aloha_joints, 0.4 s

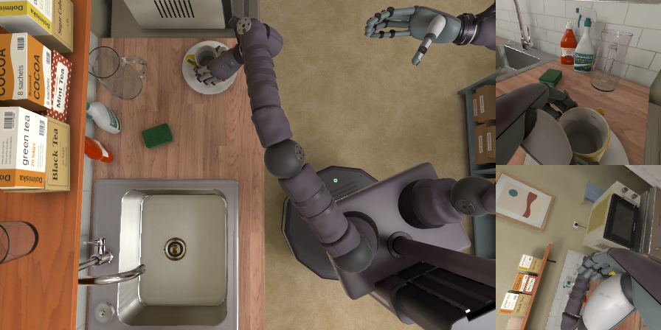R joints -13 -3 -2 101 65 52 19, 499 -18 1352, -15 98 12, 92 19 -34, 114, tips 15 -24 137, 21 109 141, 4 109 141, -13 110 136, -28 111 118. L joints 8 56 23 53 88 -84 -27, 790 341 971, 57 28 -77, 43 -90 0, 67, tips 14 -2 140, 21 -84 141, 4 -85 140, -13 -81 136, -28 -81 120. Torso joints 499. Camera 319 402 2048, 9 -4 -100, -40 -92 0
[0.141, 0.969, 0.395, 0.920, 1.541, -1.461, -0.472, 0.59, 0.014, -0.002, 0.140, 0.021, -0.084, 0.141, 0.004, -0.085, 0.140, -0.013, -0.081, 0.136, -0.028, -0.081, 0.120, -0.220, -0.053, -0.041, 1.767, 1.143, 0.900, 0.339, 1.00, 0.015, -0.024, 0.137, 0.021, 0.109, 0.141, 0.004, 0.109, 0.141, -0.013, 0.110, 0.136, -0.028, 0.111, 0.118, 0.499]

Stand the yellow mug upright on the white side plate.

[0.149, 0.985, 0.390, 0.934, 1.534, -1.447, -0.444, 0.46, 0.015, -0.042, 0.133, 0.020, -0.060, 0.136, 0.004, -0.071, 0.137, -0.013, -0.075, 0.135, -0.028, -0.080, 0.120, -0.220, -0.053, -0.041, 1.767, 1.143, 0.900, 0.339, 1.00, 0.015, -0.024, 0.137, 0.021, 0.109, 0.141, 0.004, 0.109, 0.141, -0.013, 0.110, 0.136, -0.028, 0.111, 0.118, 0.499]
